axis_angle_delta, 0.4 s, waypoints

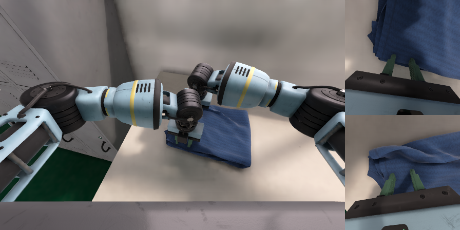R 585 -100 826, 14 -4 -99, -29 -96 -1, 40. L 427 -43 826, -1 0 -100, -30 -95 0, 36. Base. Head 0 52. Camera 189 0 1303, 62 0 -79, 0 -100 0

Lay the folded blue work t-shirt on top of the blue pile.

right position: 0.6 0.5 3.7; rotation: -0.72 0.69 -0.10 0.6; gripper: 5.0
left position: 0.2 0.5 3.3; rotation: -0.98 -0.18 -0.04 0.5; gripper: 4.3
base: 0.0 0.0 0.0
